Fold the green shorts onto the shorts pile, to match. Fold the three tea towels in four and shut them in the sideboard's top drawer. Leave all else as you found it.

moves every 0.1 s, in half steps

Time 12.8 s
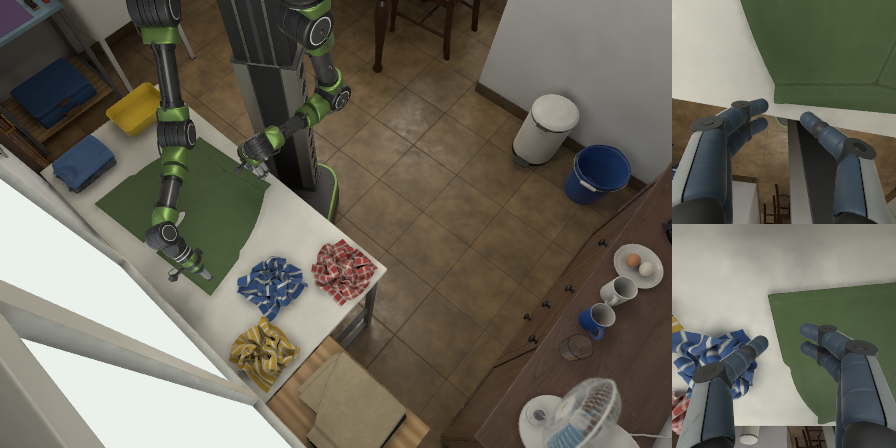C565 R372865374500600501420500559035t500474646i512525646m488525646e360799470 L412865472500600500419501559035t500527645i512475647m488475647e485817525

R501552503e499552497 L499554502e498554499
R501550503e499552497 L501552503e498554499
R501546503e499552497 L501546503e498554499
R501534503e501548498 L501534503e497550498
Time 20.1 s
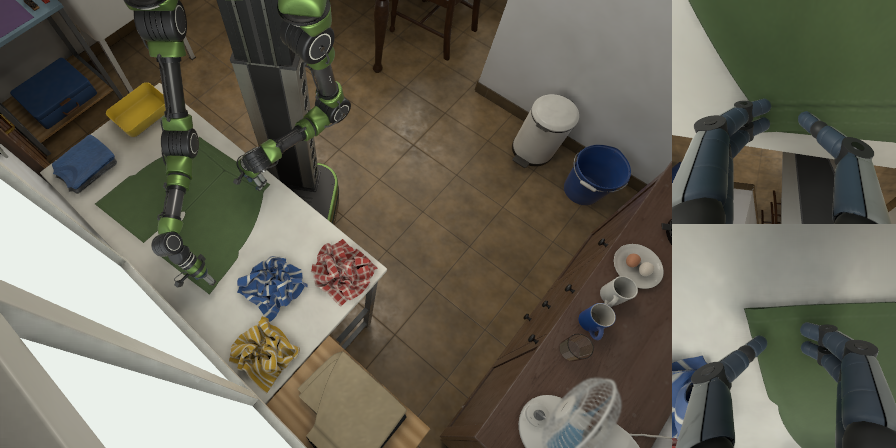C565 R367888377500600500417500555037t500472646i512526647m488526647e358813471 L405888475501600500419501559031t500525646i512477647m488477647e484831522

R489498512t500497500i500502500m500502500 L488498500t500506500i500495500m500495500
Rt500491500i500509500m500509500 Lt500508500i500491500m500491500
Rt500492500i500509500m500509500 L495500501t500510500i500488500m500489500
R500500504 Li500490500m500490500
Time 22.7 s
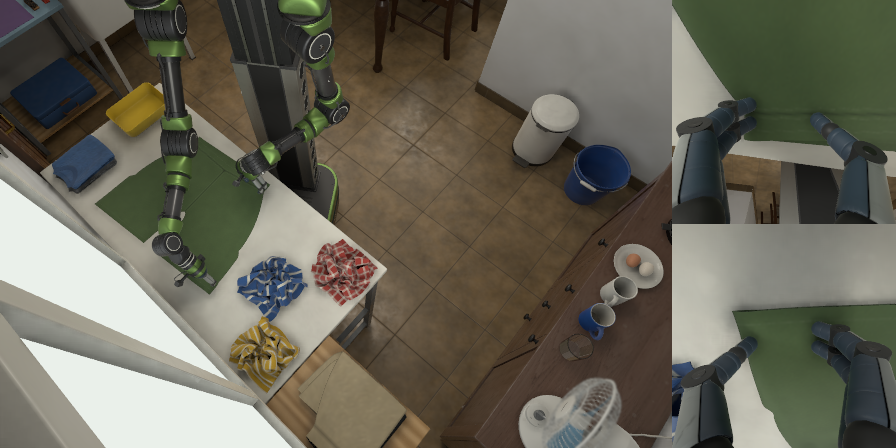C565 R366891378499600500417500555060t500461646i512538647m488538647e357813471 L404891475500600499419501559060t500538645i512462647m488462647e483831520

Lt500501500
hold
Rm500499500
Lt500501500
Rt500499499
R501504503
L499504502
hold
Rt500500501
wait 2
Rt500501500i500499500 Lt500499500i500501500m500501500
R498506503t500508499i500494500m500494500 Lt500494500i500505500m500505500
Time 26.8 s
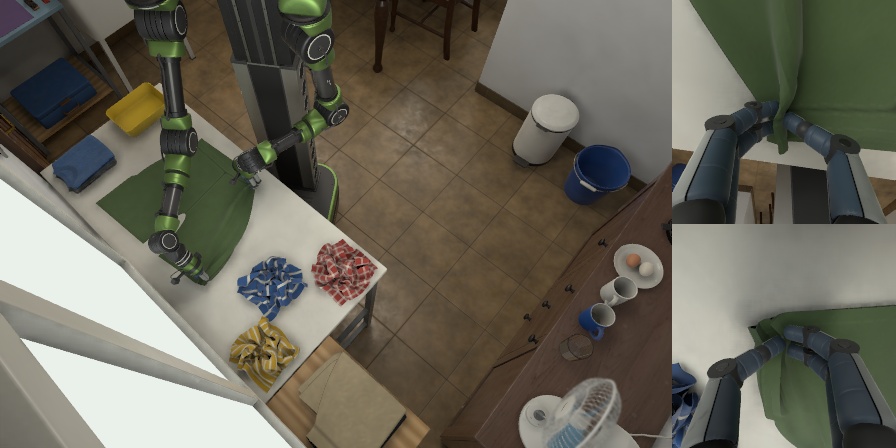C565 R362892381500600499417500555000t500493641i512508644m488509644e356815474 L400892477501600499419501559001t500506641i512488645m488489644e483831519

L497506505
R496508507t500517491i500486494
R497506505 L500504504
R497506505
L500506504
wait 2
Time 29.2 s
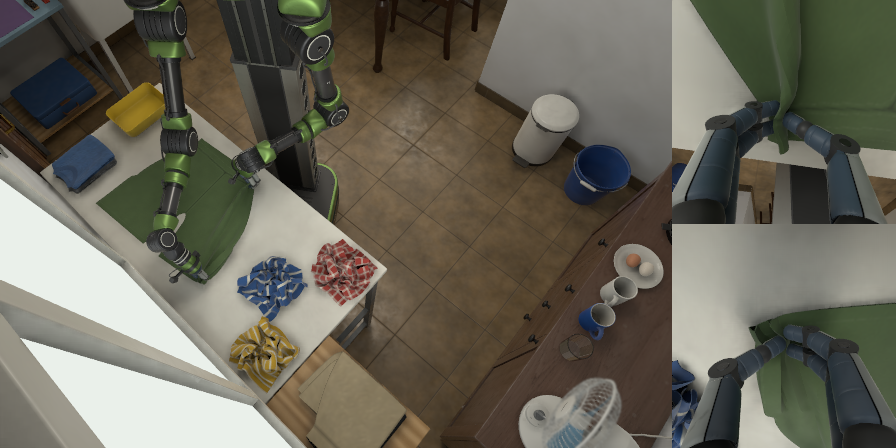C565 R361890381500600499417500555000t500494641i512508644m488508644e356816476 L399891477501600499419501559001t500507641i512488645m488489644e483831518

R490454510498498496500 L497482505498498496500i500516493m500515494
R490448510 L496478507
R489446512 L494476506
R488448514499498497500 L494476506499500497500
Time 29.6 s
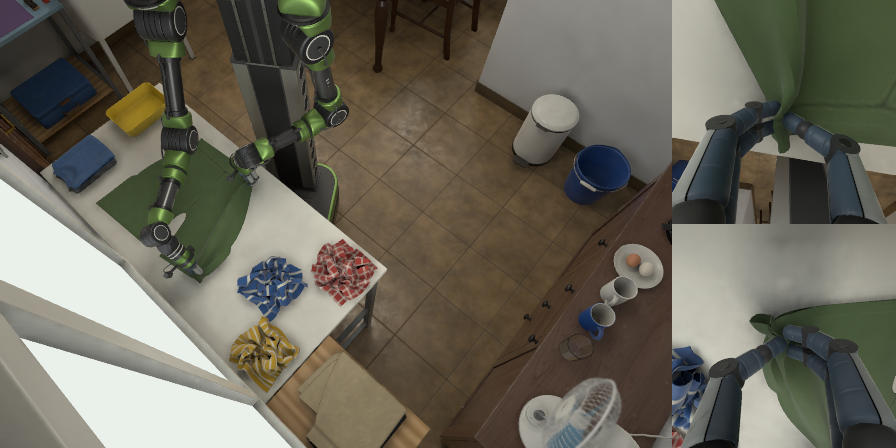C565 R359882383502600498416503554000t500494641i512508644m488508644e355818479 L399888478502600498419503559001t500507641i512489645m488489645e483831518

R486450513498498496500 L494476506498498496500i500516493
R484450512 L494476506
R483450513498500496500 L493478508496498495500t500484492
R482452515496498495500 L493478508
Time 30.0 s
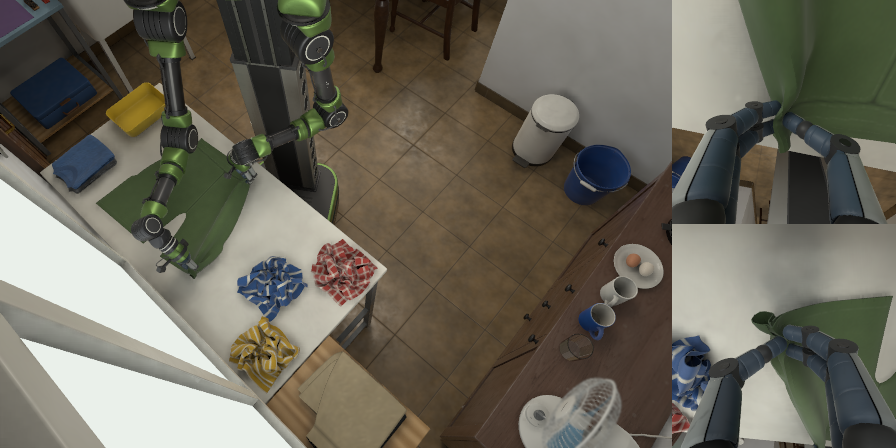C565 R357874385504600497416505554000t500494641i512508644m488508644e354820481 L398884479505600497419506558000t500507641i512489645m488489645e482832517

R481452517497498494500 L492478509496498495500
R480454519495498493500 L492478509494498494500m500515493
R478454518i500486493m500485493 L492478509494498494500i500517493
R479456520494498494500 L491478508494498494500m500516493
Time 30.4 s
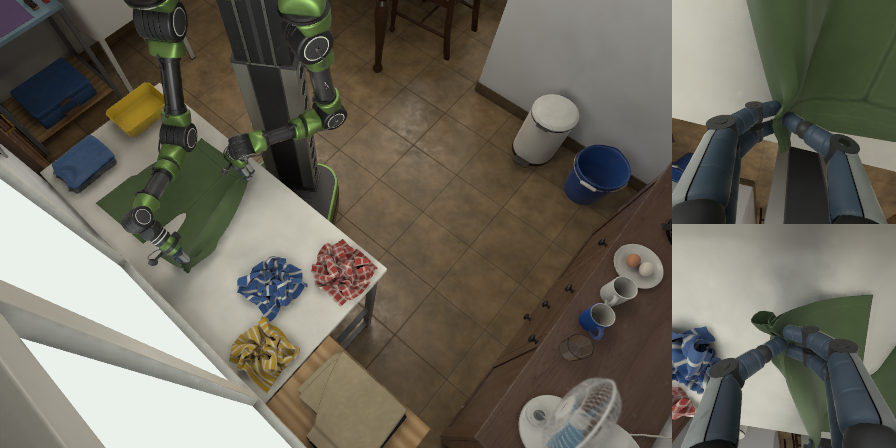C565 R353866387508600494415510553000t500494641i512508644m488508644e352821484 L396880480508600494418510557000t500506641i512489645m488489645e482832515

R476454521494498494500 L490480510497498494500
R475456523495500493500 L490480510495498493500
R474456522497500494500 L489480512495498493500
R473458524497500494500 L490480510494498494500
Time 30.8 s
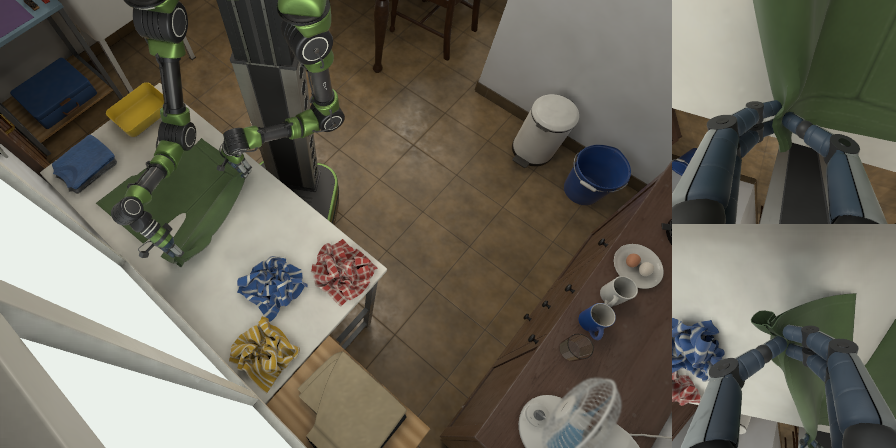C565 R349859391512599491416514552000t500494641i512508644m488508644e350822487 L394877481512599491418515555000t500506641i512489645m488490645e479832513

R473458524496498495500 L489480512496498495500t500483491
R470458524494498494500 L489480512496498495500
R469458526494498494500 L489480512496498495500
R468458528495498493500 L489480512494498494500
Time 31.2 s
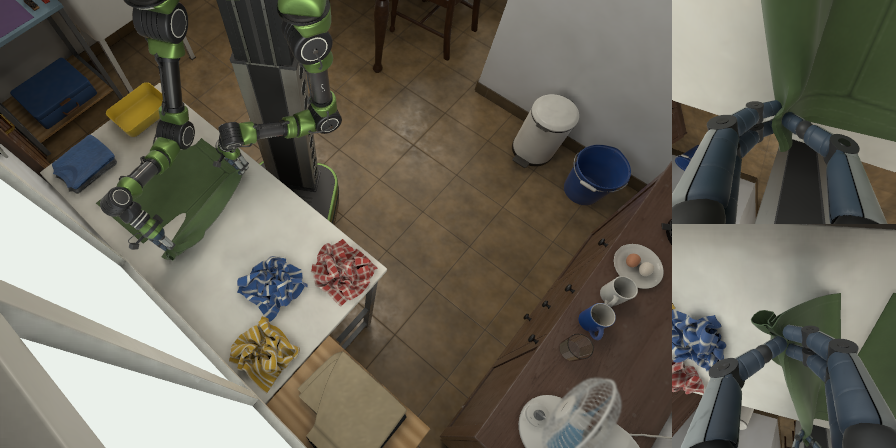C565 R344852395515598488416519551000t500494641i512508644m488508644e348823489 L392874483515598489418519554000t500506641i512489645m488490645e477832512

R468460528497498494500 L488482514495498493500
R466462527497498494500 L488482514495498493500
R469466526496498495500 L488484514496498495500
R470468524496500495500 L489484512496498495500
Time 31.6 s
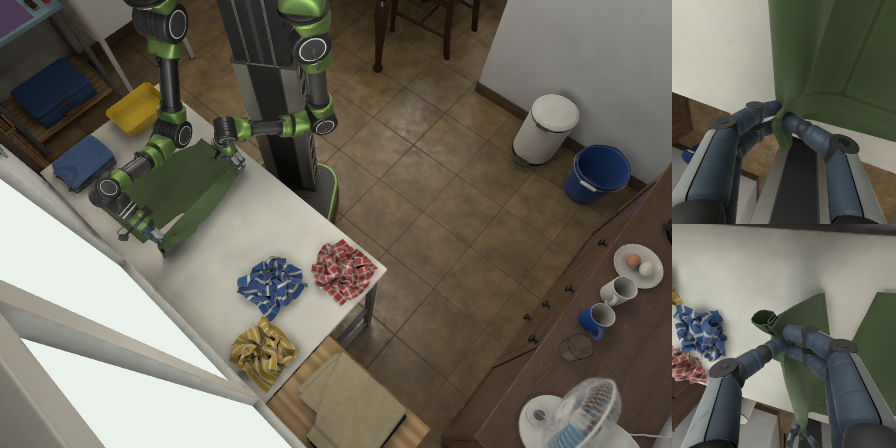C565 R338846399519597486416523549000t500494641i512508644m488508644e345823491 L390871484519597486418523552000t500506641i512489645m488490645e474833510

R475474523498500496500 L491488511
R481480517498500496500 L493490508498498496500
R490488510
hold
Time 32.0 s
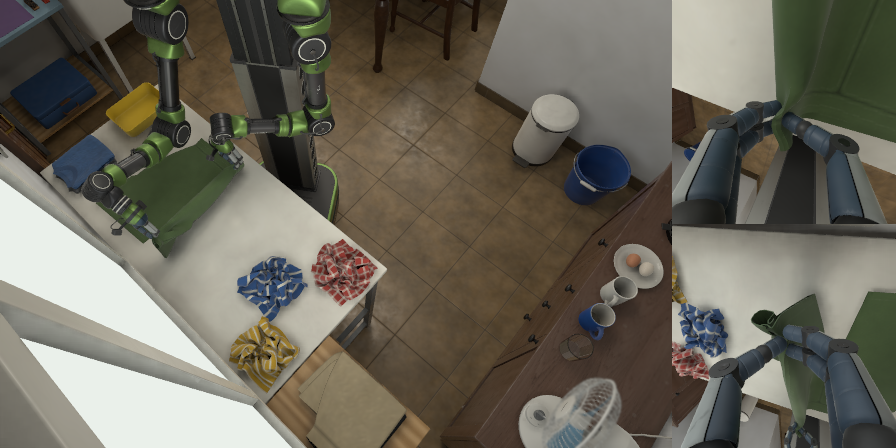C565 R335843401521597485417526549000t500494641i512508644m488508644e344824492 L389869485521597485418526551000t500506641i512489645m488489645e472833509

R501496503
hold
hold
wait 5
B498495494
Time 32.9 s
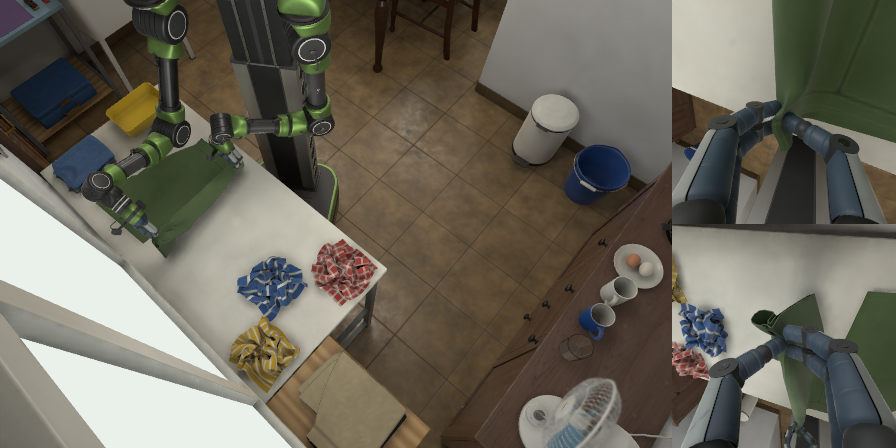C565 R335843401521597485417526549000t500494641i512508644m488508644e344824492 L389869485521597485418526551000t500506641i512489645m488489645e471833509

B492484480
B485470464
B481461453
B481460452
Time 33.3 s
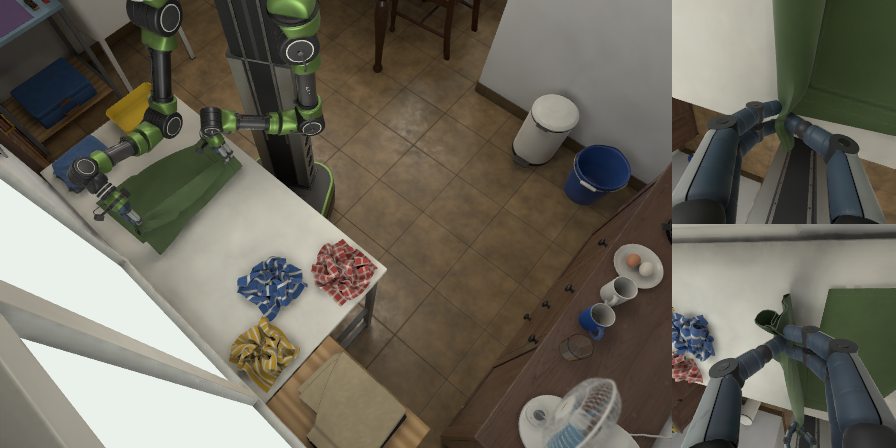C565 R314843416518597483421525556000t500494641i512508644m488508644e330824507 L375869495519597483423525559000t500506641i512489645m488490645e459833512

B484467461
B491482478
hold
hold
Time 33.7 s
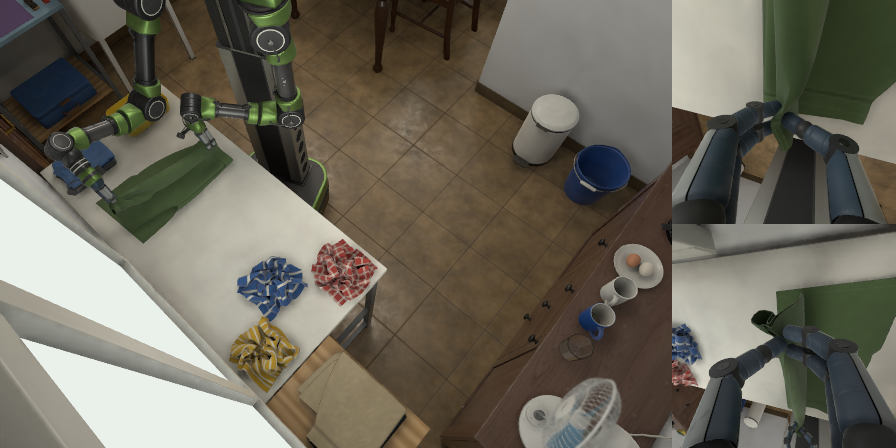C565 R294843433518596481426527562000t500494641i512508644m488508644e320824519 L361869507519596481428527564000t500506641i512489645m488490645e449833515

hold
hold
hold
hold
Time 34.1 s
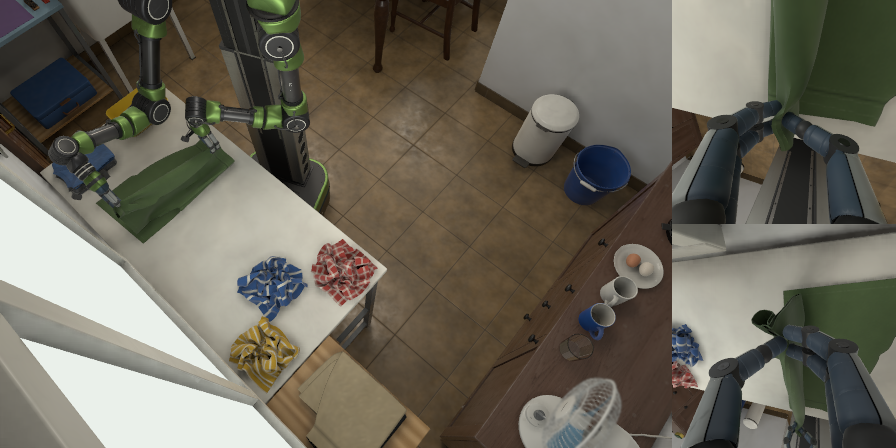C565 R297843430517597482426525562000t500494641i512508644m488508644e320824519 L364869504518597482428525564000t500506641i512489645m488490645e449833514

hold
hold
hold
hold
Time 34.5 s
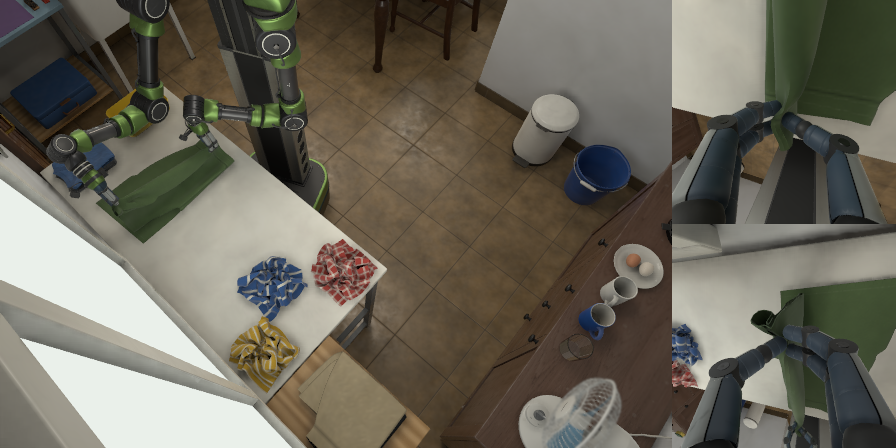C565 R296843431518597481426526562000t500494641i512508644m488508644e320824519 L363869505518597482428526564000t500506641i512489645m488490645e449833515

hold
hold
hold
hold
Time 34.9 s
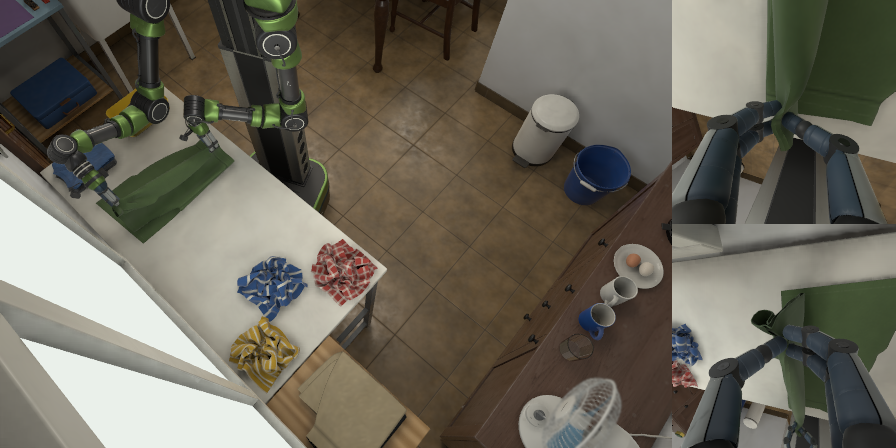C565 R296843431518597481426526562000t500494641i512508644m488508644e320824519 L363869505518597482428526564000t500506641i512489645m488490645e449833515

hold
R497502505498500499500 L501502503498500499500
R489508512498498496500 L497504505498498496500
R476516521497498494500 L491506508495498493500
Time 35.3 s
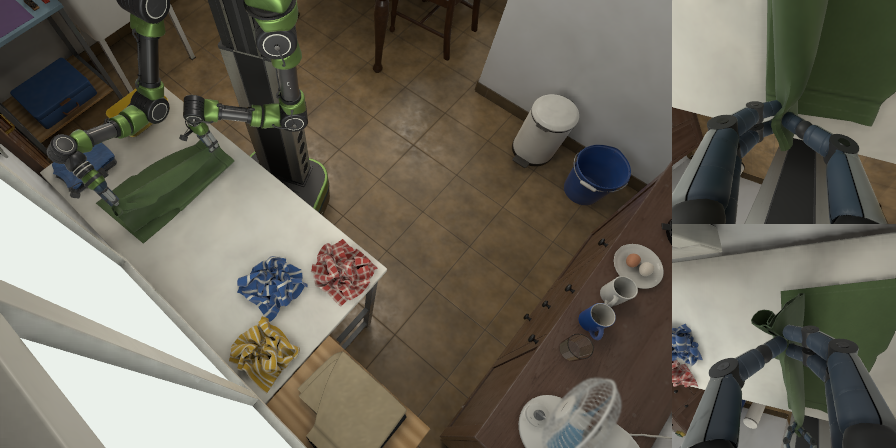C565 R296844432518596481426526562000t500494641i512508644m488508644e320824520 L363870505519596481428527564000t500506641i512489645m488490645e448833515

R468522528495498493500 L485510510493496492500
R461530531494498490500 L481512512493496489500
R459536534493498489500 L480516514493496489500
R459540534493496489500 L480516514491496488500
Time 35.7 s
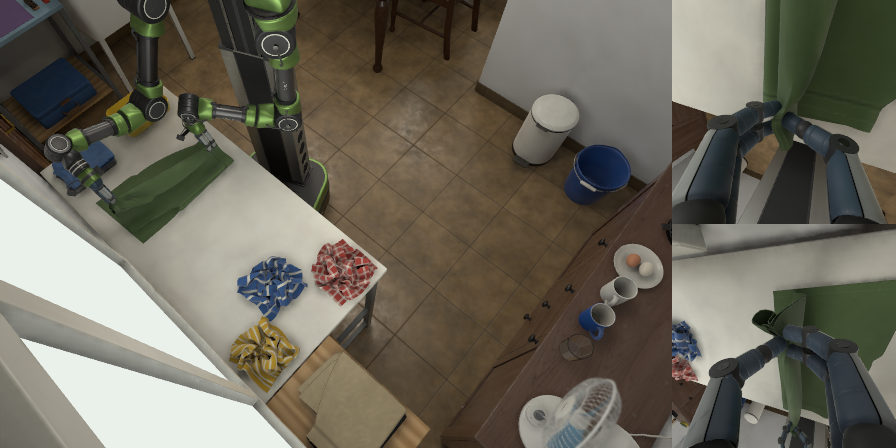C565 R290849436524595478427532560000t500494641i512508644m488508644e318824522 L360872507525594478429533561000t500506641i512489645m488490645e443833514

R459542534493496489500 L483518513491496488500
R461542531493496489500 L483518513492496486500
R464544530494496487500 L486518513492494486500
R465546528494496490500 L486516513491496488500
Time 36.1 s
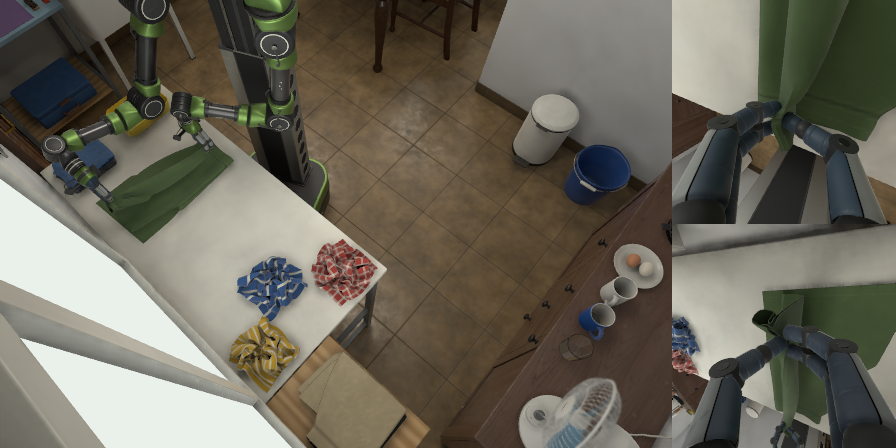C565 R283856441531592475428540557000t500494641i512508644m488508644e315824525 L357875509533591474430542558000t500506641i512489645m488489645e436832514

R468548528494498490500 L489518512490496490500
R472550525494498490500 L489518512492498491500
R473550526493500492500 L490520510493498492500
R475552523493500492500 L491518508494498494500
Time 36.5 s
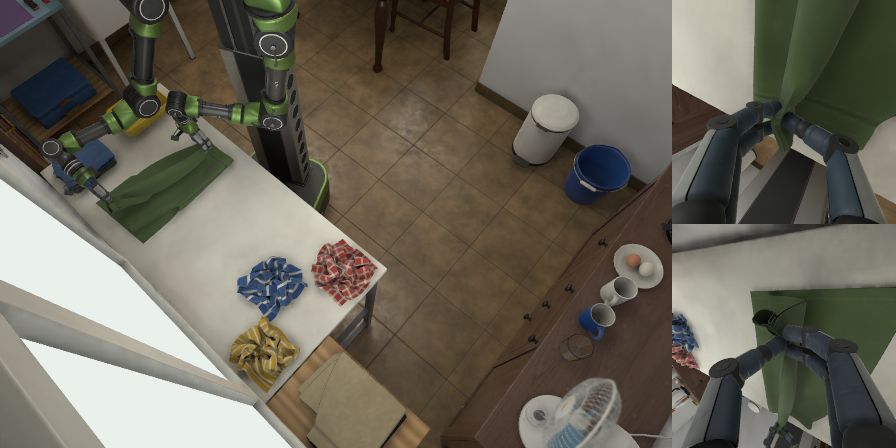C565 R278865446537589472430546554000t500494641i512508644m488508644e311823526 L355878510539587470432549554000t500505641i512489645m488489645e431831515

R475556523493500492500 L492520509494498494500
R476558521493500492500 L492520509494498494500
R477560519493500492500 L493522508494498494500
R481558517493500492500 L494520506494500494500i500517492
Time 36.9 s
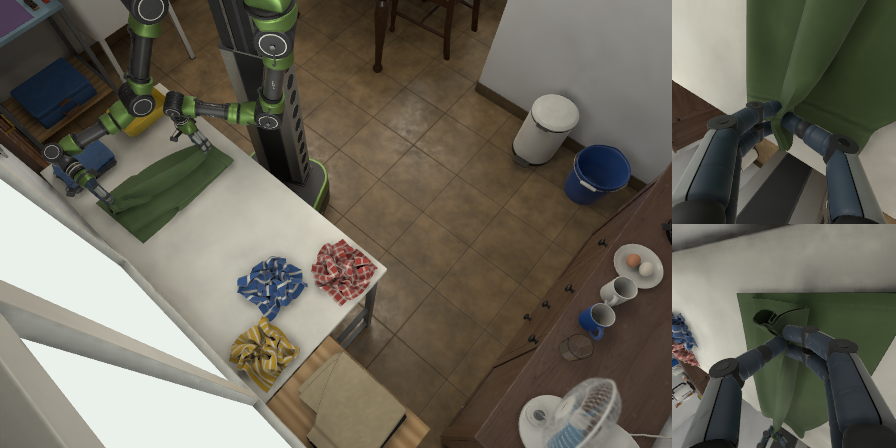C565 R273875449542585469433552552000t500494641i512507644m488508644e307821526 L353882512543584468433554552000t500505641i512489645m488489645e427831516

R484552516492500493500 L496518507496500495500
R489544512494500494500 L496514507496500495500
R492532509 L500512504
R497518505
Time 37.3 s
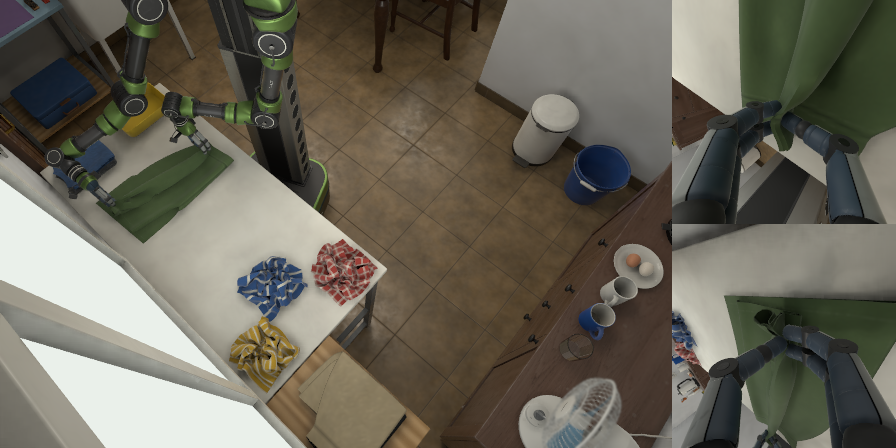C565 R271883451545582466435557550000t500494641i512507644m488508644e302818524 L352884512545582465435557550000t500505641i512489645m488489645e425830516

hold
R502500501500500500500
hold
hold
hold
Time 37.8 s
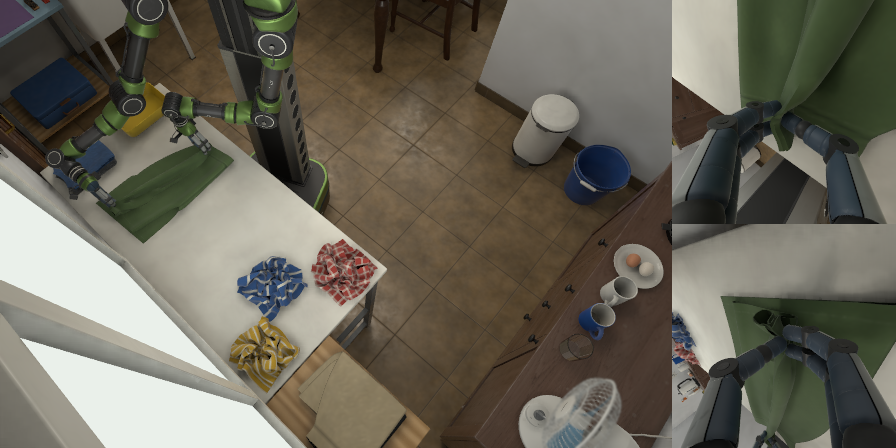C565 R270884451546582466435557550000t500494641i512507644m488508644e301818524 L352885512546582465435557550000t500505641i512489645m488489645e425830516

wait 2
R504498500 L504500500
R505498499
hold
L503498502
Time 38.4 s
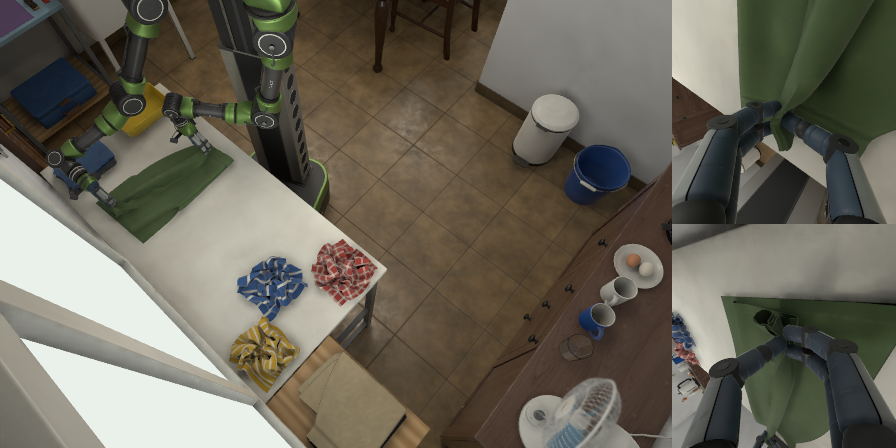C565 R271884451546582466435557550000t500494641i512507644m488508644e301818524 L352885512546582465435557550000t500505641i512489645m488489645e425830516

hold
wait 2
R507484500 L504494500
R511470497502500504500 L506490497501500503500
R517450491505500507500 L509482496504500505500
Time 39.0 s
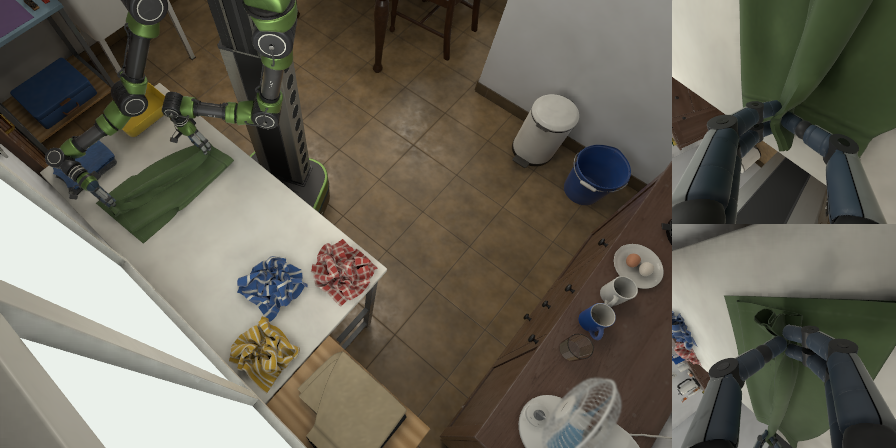C565 R271881450545583466435556551000t500494641i512507644m488508644e302819525 L353884512545582466435557550000t500505641i512489645m488489645e425830516

R522436485506500510500 L513476494506500506500
R532424481507500511500 L517470491507500508500
R536416477509500512500 L518468489507500508500
R540414475509500512500 L519466488507500508500
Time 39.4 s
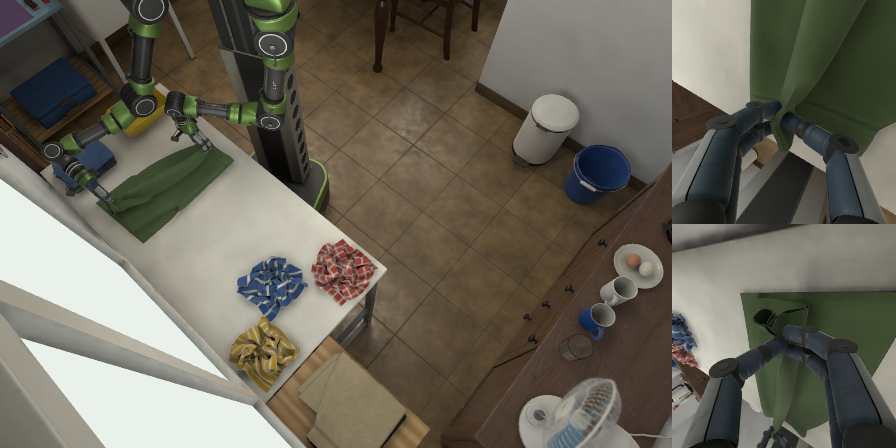C565 R276869447539587470431549553000t500494641i512507644m488508644e309822526 L355879511541586469432552553000t500505641i512489645m488489645e429831515

R542416471511500513500 L520466486507500508500
R545422470511500513500 L521468484507500508500
R547426467509500512500 L523470483507502508500
R549432466509500512500 L526470483507502508500
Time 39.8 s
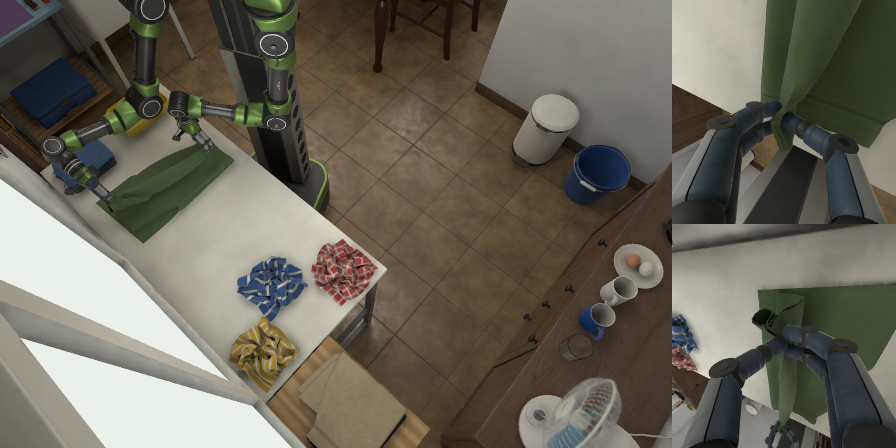C565 R283857442532592476427540556000t500494641i512507644m488508644e314824525 L358874508537589472430546555000t500505641i512489645m488489645e434832514

R552436465507500511500 L528472484507500508500
R554438462507500511500 L529472482507500508500
R558442459507500508500 L530474480506500506500
R562444457507500508500 L531474478506500506500
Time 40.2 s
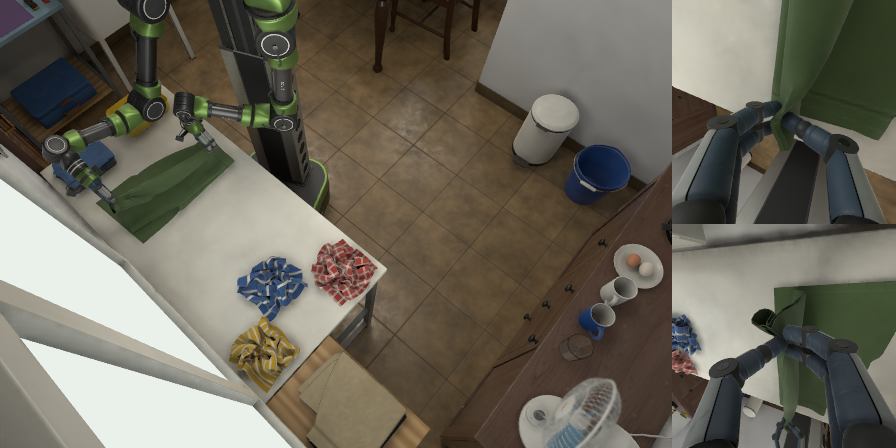C565 R291847435526594480425533558000t500494641i512507644m488508644e317823521 L362870505532591476428540557000t500505641i512489645m488489645e440833514

R565448454507500508500 L535476476505500507500
R567450451506500510500 L536476474505500507500
R569452448506500510500 L537476475505500507500
R570458450507500508500 L537478475505500507500
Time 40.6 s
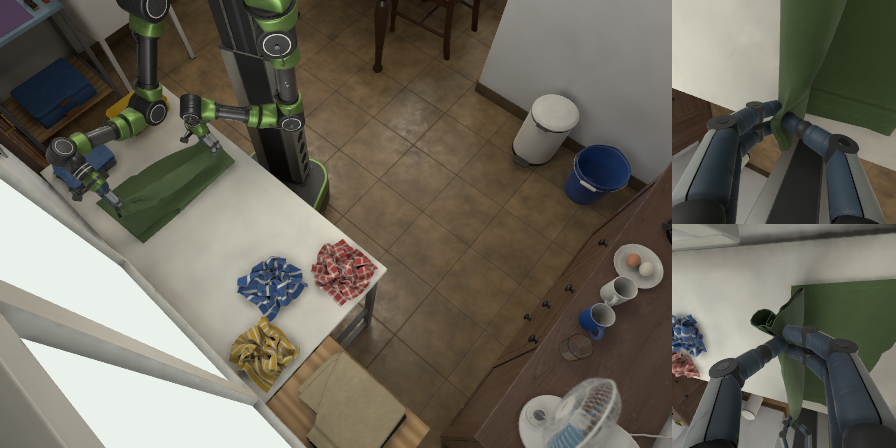C565 R302839427521596484423526559000t500494641i512507644m488508644e319822516 L368866500528594479427535558000t500505641i512489645m488489645e446833514

R566464453505500507500 L536482477505500507500
R555472460506500506500 L530486480
R542480471504500505500 L522488485502500504500
R526488483 L514492492
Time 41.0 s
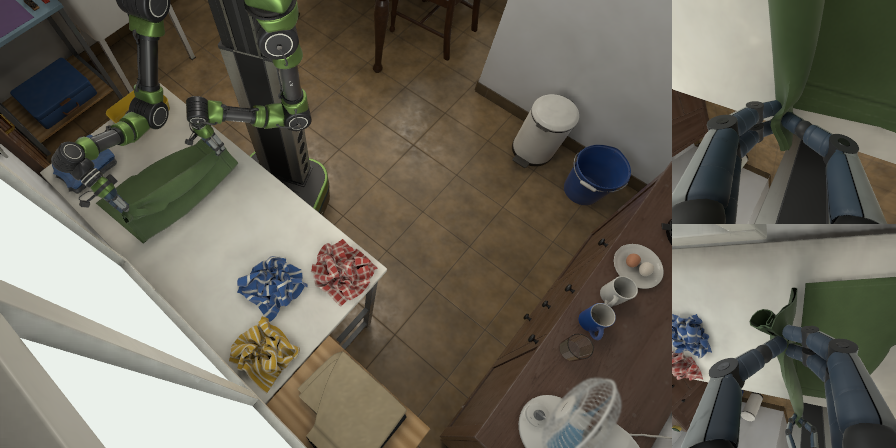C565 R311835421517598487423521559000t500494641i512507644m488508644e322820510 L372864497525595481426532559000t500505641i512489645m488489645e451833515

hold
hold
hold
hold
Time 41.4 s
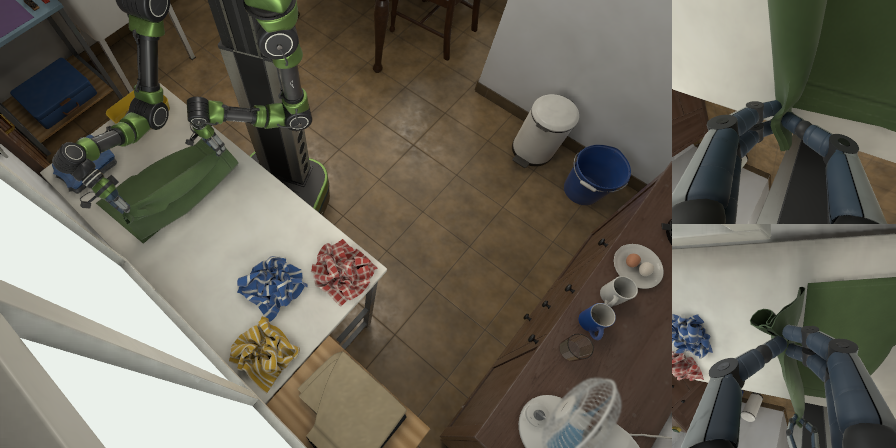C565 R312835420517598487422521559000t500494641i512507644m488508644e323819509 L373863497525595481426531559000t500505641i512489645m488489645e452833516

hold
hold
R501498503
hold
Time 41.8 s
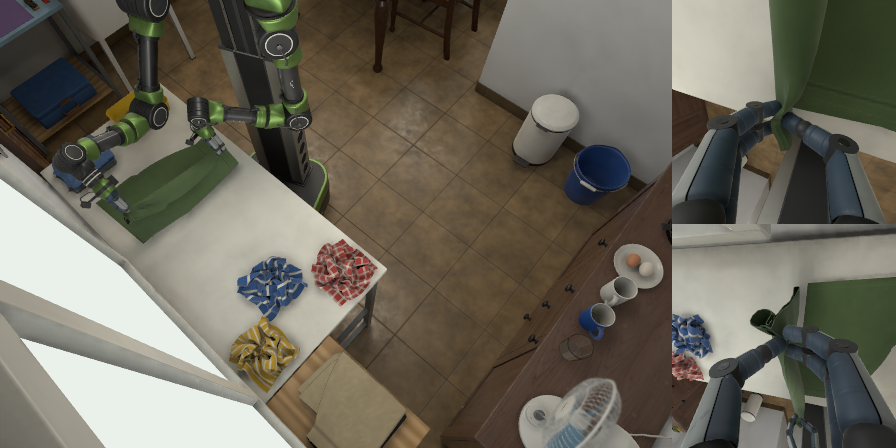C565 R312835420517598487422521559000t500494641i512507644m488508644e322819509 L373863497525595481426531559000t500505641i512489645m488489645e452833516

hold
hold
hold
hold
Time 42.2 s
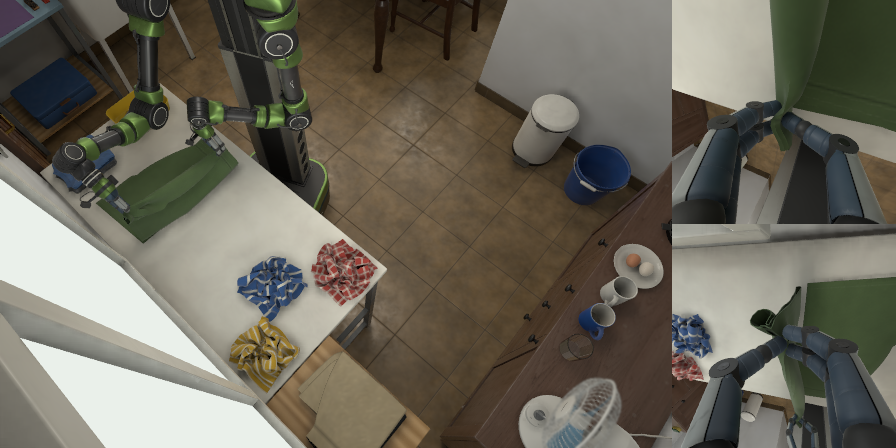C565 R312835420517598487422521559000t500494641i512507644m488508644e322819509 L373863497525595481426531559000t500505641i512489645m488489645e452833516

hold
hold
hold
hold
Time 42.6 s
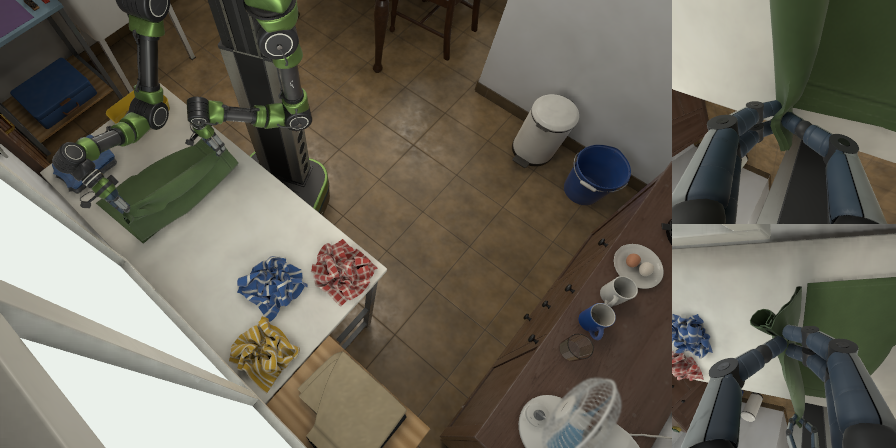C565 R312835420517598487422521559000t500494641i512507644m488508644e322819509 L373863497525595481426531559000t500505641i512489645m488489645e452833516

R495504504 L499502506
R488512509498500499500 L495504509500498500500
R479522516498500496500 L489508512498498499500
R471528523496500495500 L484510516
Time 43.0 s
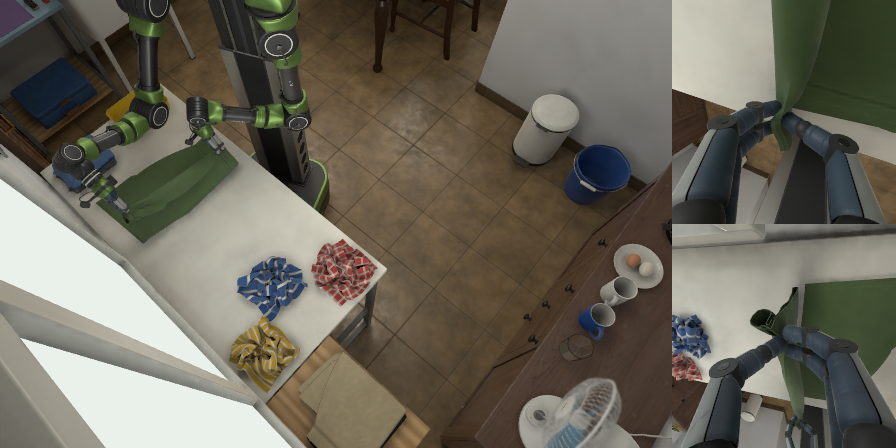C565 R309837422518597486423523559000t500494641i512507644m488508644e322820510 L372864498526595481425532558000t500505641i512489645m488489645e451833515

R462532526496500495500 L480512519498498496500
R457534531496500495500 L479514520496498495500
R454536536495500493500 L478516522494498494500
R453534538493500492500 L478516522495498493500
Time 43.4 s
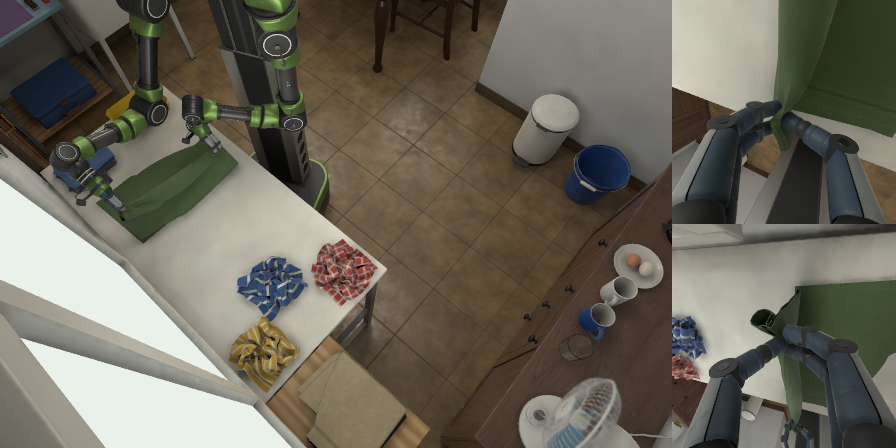C565 R302843426522596484424527558000t500494641i512507644m488508644e320822515 L368867501529593479426536557000t500505641i512489645m488489645e448833515

R452530539492500491500 L477516519493500492500
R451530541492500491500 L477516519493500492500
R451532541493500492500 L480516519493500492500
R452532539493500492500 L480516519493500492500
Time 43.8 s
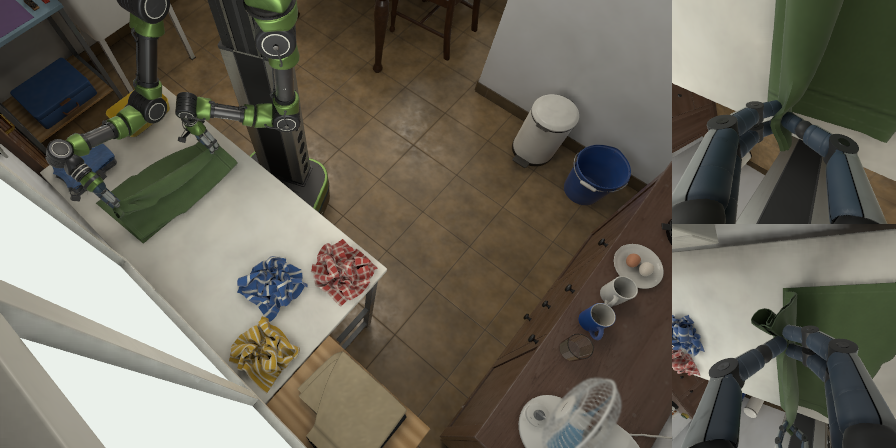C565 R294849433527594479425534557000t500494641i512507644m488508644e318823520 L364870504534591475428542555000t500505641i512489645m488489645e442833514

R453536538493500492500 L480518519493500492500
R456538537493500492500 L480518519493500492500
R456540537493500492500 L481520517493500492500
R458542536493500492500 L481520517493500492500
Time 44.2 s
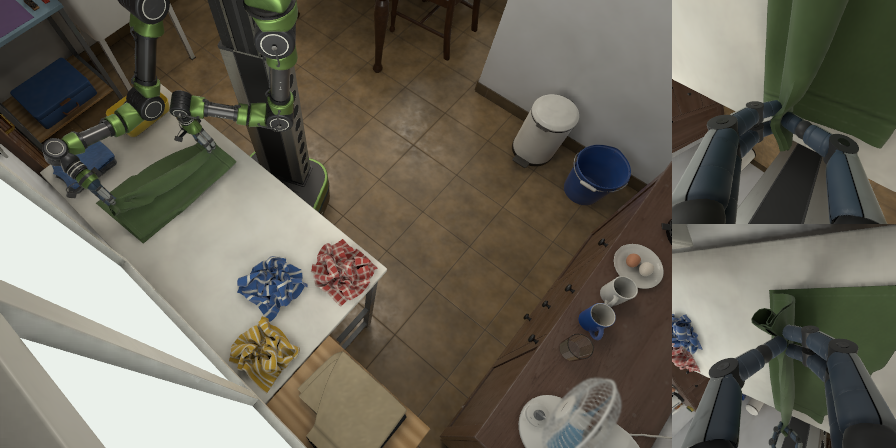C565 R286855439532591476427540556000t500494641i512507644m488508644e315824523 L360873506539588471430548553000t500505641i512489645m488489645e437832514

R459544534495500493500 L484522516493500492500
R463546532495500493500 L484520516492500493500
R465548528493500492500 L487522515494500494500
R469552526492500493500 L485522514496500495500
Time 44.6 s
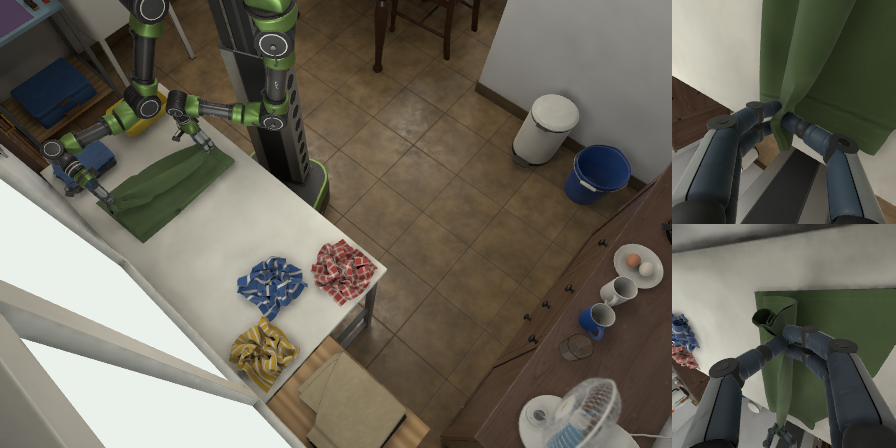C565 R279864444537589472430546554000t500494641i512507644m488508644e312823525 L357877509542585468433553551000t500505641i512489645m488489645e432832515

R472554525492500493500 L488524514
R475556523493500492500 L489524512498500496500
R475558523493500492500 L489524512
R476560521493500492500 L489524512498500496500
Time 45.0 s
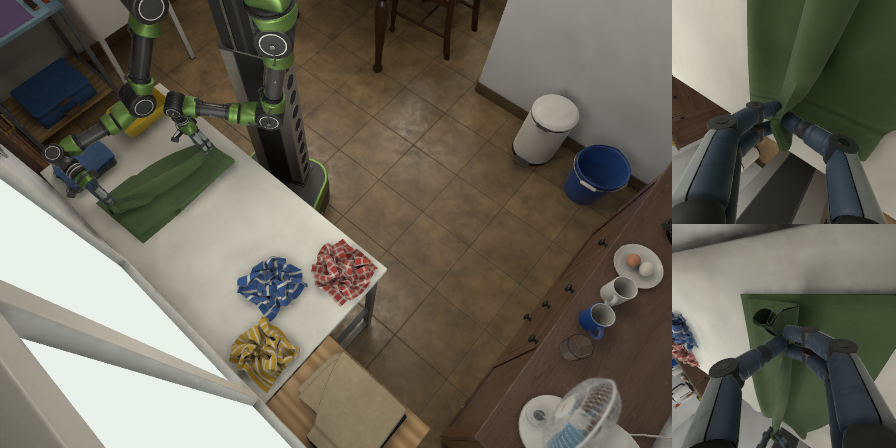C565 R275874447541586469432552552000t500494641i512507644m488508644e308822526 L355881511544583467434555551000t500505641i512489645m488489645e428831515

R480558519493500492500 L491524511
R485554514494500494500 L492522509498500499500
R489546512496500495500 L496518507498500499500
R493534508498500496500 L497514505
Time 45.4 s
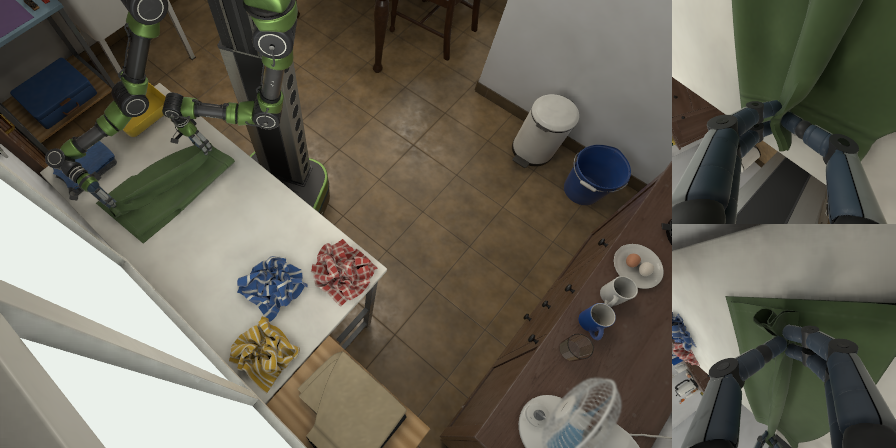C565 R272883450545583466434556550000t500494641i512507644m488508644e303819524 L353885512545582466435557550000t500505641i512489645m488489645e426830516

R497520505
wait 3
R502498501
hold
Rt500513493i500488494m500488494 Lt500487493i500515493m500515493
Rt500504499i500496498m500496498 Lt500496499i500507497m500507497
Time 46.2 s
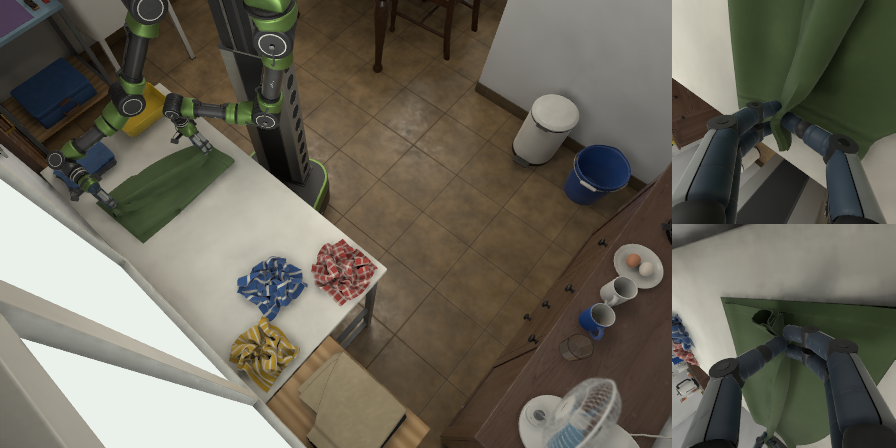C565 R271885450545582466435557550000t500494641i512507644m488508644e301818523 L353885512545582466435557550000t500505641i512489645m488489645e425830516

R502498501498500499500t500493503i500505501m500505501 Lt500507503i500498500m500498500
Rt500489504i500508502m500508502 Lt500511504i500495501m500495501
Rt500488504i500509502m500509502 Lt500512504i500494501m500494501
Rt500493503i500506502m500506502 Lt500510503i500496501
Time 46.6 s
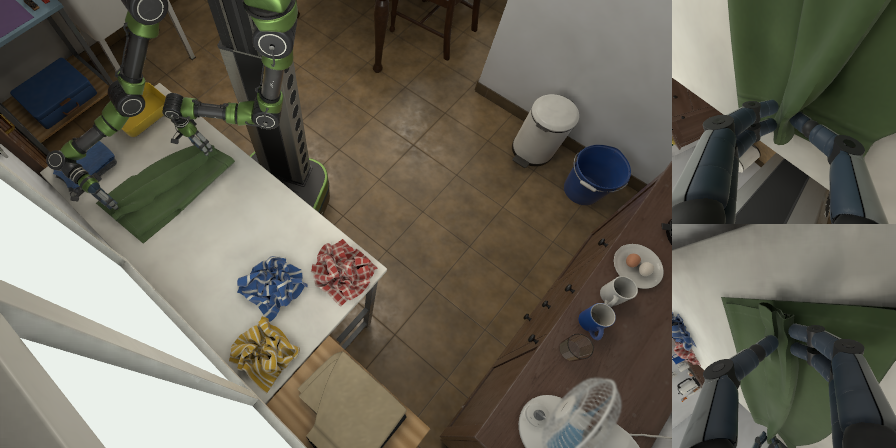C565 R271885450546582465435558550014t500484645i512515646m488515646e301817523 L353885512546582466435557550015t500517645i512485646m488485646e425830516

Rt500495501i500504501m500504501 Lt500505501i500496501m500496501
Rt500498500
Rt500497500i500504500m500503500 Lt500502499i500496500m500497500
Rt500498500i500503500 L502500501
Lt500501500i500498500
